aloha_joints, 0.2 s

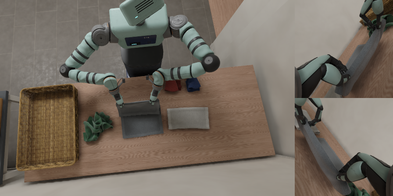R joints 49 65 -45 136 56 -87 90, 473 -166 122, 22 5 -97, 95 24 22, 0, tips 12 30 106, 14 43 105, 3 42 106. L joints 109 49 -106 128 50 -75 130, 471 33 122, 21 -8 -97, -92 33 -23, 3, tips 14 -33 103, 18 -48 104, 3 -49 104. Torso joints 212. Base. Camera 659 -4 1186, -20 1 -98, 10 99 -1
[1.896, 0.860, -1.850, 2.241, 0.874, -1.302, 2.266, 0.03, 0.014, -0.033, 0.103, 0.018, -0.048, 0.104, 0.003, -0.049, 0.104, 0.864, 1.142, -0.784, 2.370, 0.979, -1.520, 1.570, 0.00, 0.012, 0.030, 0.106, 0.014, 0.043, 0.105, 0.003, 0.042, 0.106, 0.212, 0.000, 0.000, 0.000]

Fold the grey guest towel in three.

[1.942, 0.879, -1.844, 2.256, 0.953, -1.261, 2.206, 0.00, 0.014, -0.044, 0.099, 0.017, -0.039, 0.101, 0.003, -0.046, 0.103, 0.898, 1.169, -0.771, 2.388, 1.079, -1.546, 1.574, 0.01, 0.014, 0.052, 0.098, 0.016, 0.030, 0.101, 0.004, 0.034, 0.102, 0.212, 0.000, 0.000, 0.000]
